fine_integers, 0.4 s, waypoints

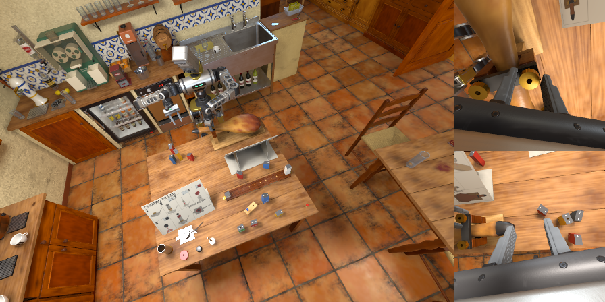R 429 -250 410, 49 7 -87, 14 -99 0, 45. L 477 -21 273, 0 0 -100, 87 -50 0, 38. Base. Camera 1491 -58 1421, -55 6 -83, 31 94 -14
42879,-24956,41014,-29929,-2062,-7963,4465,47741,-2051,27269,27163,15763,-33,3801,0,0,0

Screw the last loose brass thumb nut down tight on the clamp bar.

42842,-24854,40925,-29899,-1905,-8008,4465,47734,-2019,27286,27172,15766,-45,1,-44,-10,3
